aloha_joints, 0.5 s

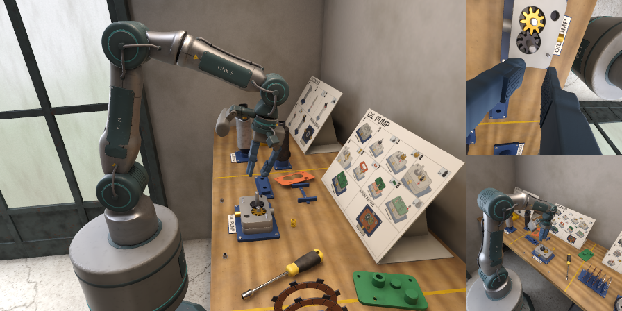R joints 11 9 108 0 78 -90, 417 -77 156, -26 6 -96, -95 19 26, 25. Torso joints 32. Base. Camera 236 -830 569, 15 90 -42, 98 -20 -7
[0.198, 0.165, 1.878, 0.005, 1.364, -1.575, 0.28, 0.032, 0.000, 0.000, 0.000]

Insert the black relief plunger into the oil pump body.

[-0.041, 0.174, 1.676, 0.134, 1.568, -1.191, 0.28, 0.032, 0.000, 0.000, 0.000]
